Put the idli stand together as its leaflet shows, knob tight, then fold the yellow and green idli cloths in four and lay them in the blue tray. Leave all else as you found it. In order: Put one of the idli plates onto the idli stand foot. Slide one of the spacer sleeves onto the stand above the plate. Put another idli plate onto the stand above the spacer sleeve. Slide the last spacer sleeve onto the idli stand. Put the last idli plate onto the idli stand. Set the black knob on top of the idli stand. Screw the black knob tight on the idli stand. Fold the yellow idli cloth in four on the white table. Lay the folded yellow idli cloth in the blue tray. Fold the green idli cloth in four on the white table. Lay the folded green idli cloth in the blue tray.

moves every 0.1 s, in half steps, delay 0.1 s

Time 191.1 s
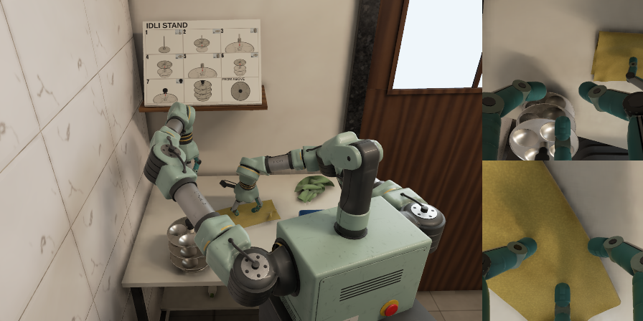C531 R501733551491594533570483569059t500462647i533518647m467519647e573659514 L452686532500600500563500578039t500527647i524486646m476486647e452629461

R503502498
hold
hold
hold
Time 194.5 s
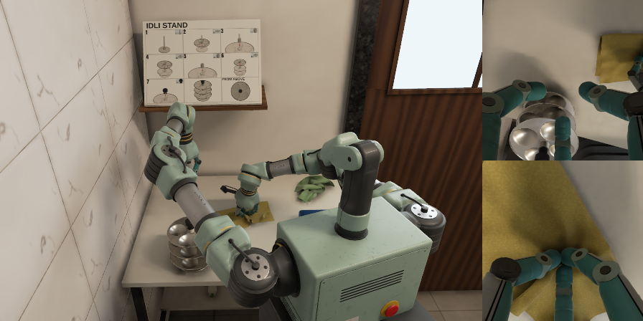C531 R501736548489594533571484569003t500490646i508502649m493506647e574661515 L452686532500600500563500578039t500527647i524486646m476486647e452629461

Rt500505500
Rt500504500
Rt500504500
Rt500503498i490496495m504494497
Rt500509494i482491489m513489492
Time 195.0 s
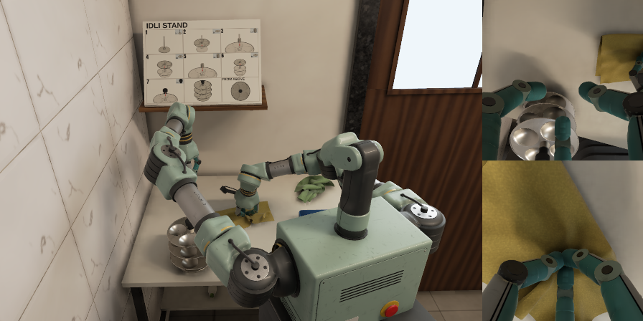C531 R501737547489594533570484569001t500494647i507503648m492509647e574661515 L452686532500600500563500578039t500527647i524486646m476486647e452629461

Rt500515490i475487482m520485485
Rt500517490i474487481m521484485
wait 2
R507500500498500497500
R507484500495500496500
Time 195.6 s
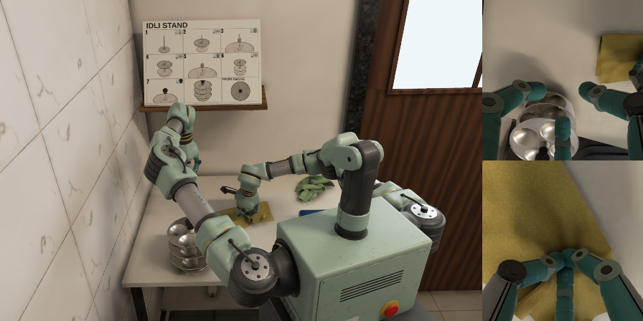C531 R501737548490594533571483569000t500494646i507502648m493508646e574661515 L452686532500600500563500578039t500527647i524486646m476486647e452629461

R506466501
R503446500493502498500t500516491i474488482m520486486
R503440498493502498500t500511494i480491488m514489491
R503444498493502498500t500507496i485494491m509492494
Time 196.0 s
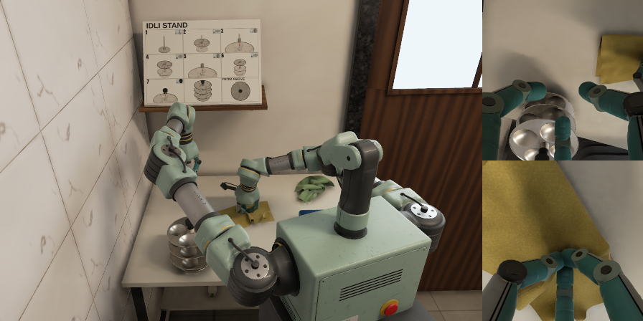C531 R502732548492595530571484569000t500494646i507502648m493507646e573658515 L452686532500600500563500578039t500527647i524486646m476486647e452629461

R503462498i485494491
hold
R502492499499500498500
hold
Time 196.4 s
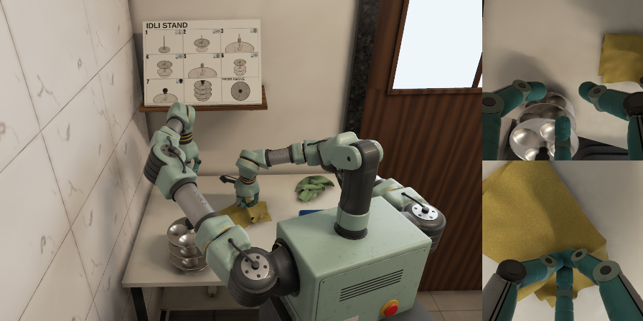C531 R502726548493596528571485569000t500494646i507501648m492507647e573653514 L452686532500600500563500578039t500527647i524486646m476486647e452629461

hold
hold
R503472498497500500500
R504446499492500499500
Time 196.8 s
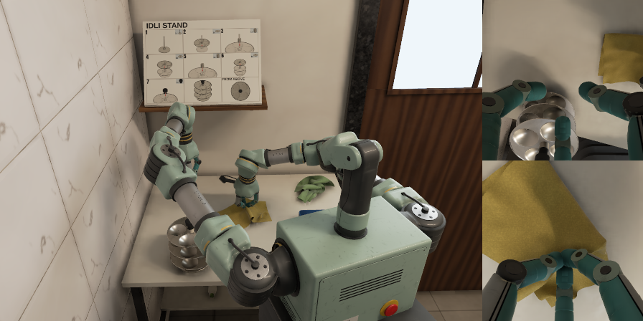C531 R502726548494596527571485569000t500494646i507501648m492507647e572653514 L452686532500600500563500578039t500527647i524486646m476486647e452629461

R504416499486500498500
R511404494483500498500
R535410476483504498500
R566424457482510496500
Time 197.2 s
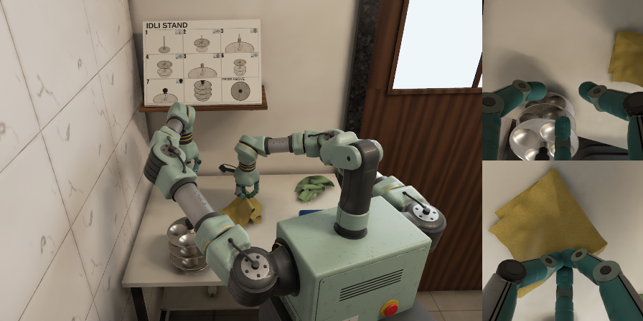C531 R502714547495598520570489570000t500494646i507501648m492507647e572647513 L452686532500600500563500578039t500527647i524486646m476486647e452629461

R595448440482516496500
R612466432483520498500t500509495i484493490m511491493
R617478426483522498500t500511495i482492489m513490492
R618484424484522499500t500512494i480491487m515489490
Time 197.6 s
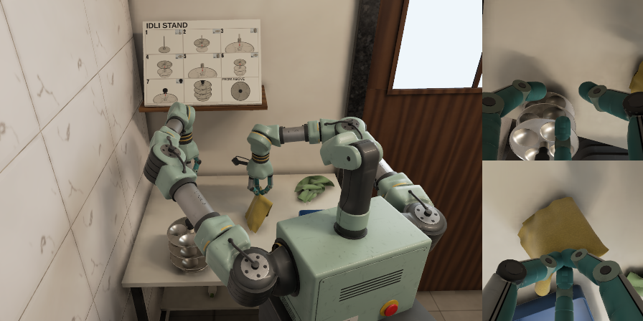C531 R519705537497599511577495564000t500494646i507501648m492507647e590637517 L452686532500600500563500578039t500527647i524486646m476486647e452629461

R617484423485522497500t500514492i478490485m517487488
R614486425486520498500t500515491i476488483m519486486
R598488437488518497500t500517490i474487481m521485485e588502503
R578490450490514497500e570510502
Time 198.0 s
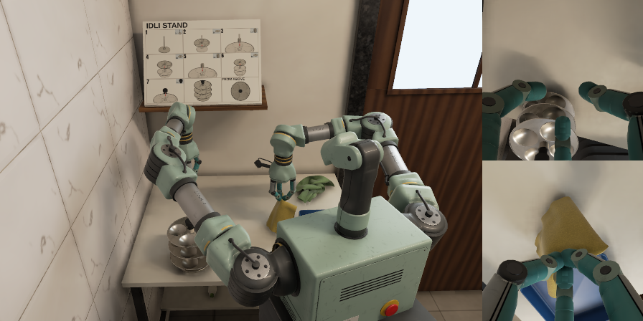C531 R536703526499600504583499556000t500494646i507501648m493507647e604635518 L452686532500600500563500578039t500527647i524486646m476486647e452629461

R547494469493508498500e538510501
Rt500514492i476489484m518487488e516506501
Rt500509495i483493489m511491492
Rt500507496i485494491m509492494
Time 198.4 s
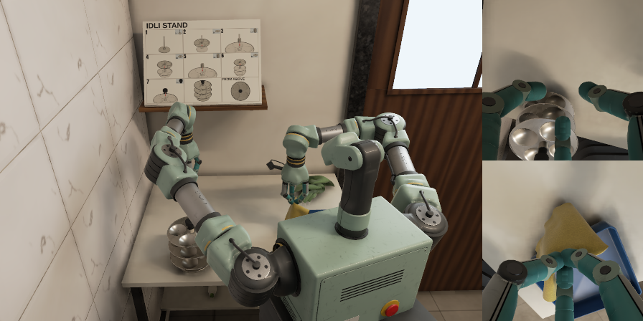C531 R543702521500600500586500552000t500494646i507501648m493507647e614636518 L453686532500600500563500578039t500527647i524486646m476486647e452629461

hold
Rt500508496
hold
hold
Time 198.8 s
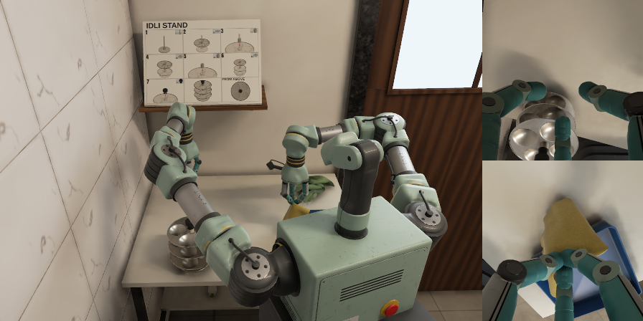C531 R543702521500600500586500552000t500493646i507501648m492507647e614636518 L452686532500600500563500578039t500527647i524486646m476486647e452629461

hold
hold
hold
hold
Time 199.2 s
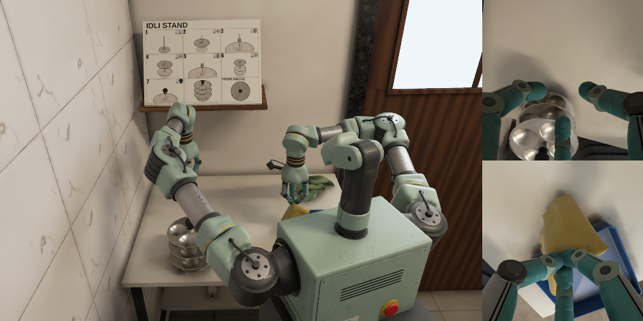C531 R543702521500600500586500552000t500493646i507501648m492507647e614636518 L452686532500600500563500578039t500527647i524486646m476486647e452629461

hold
R526506498
R553512497
R584522498500502500500
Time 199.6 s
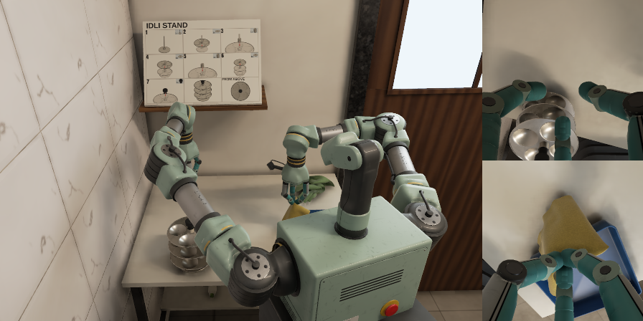C531 R545703521500600500586500552000t500493646i507501648m492507647e614636518 L452686532500600500563500578039t500527647i524486646m476486647e452629461

R600526499
R606532500
R606536500499500498500
R600544499500500493500
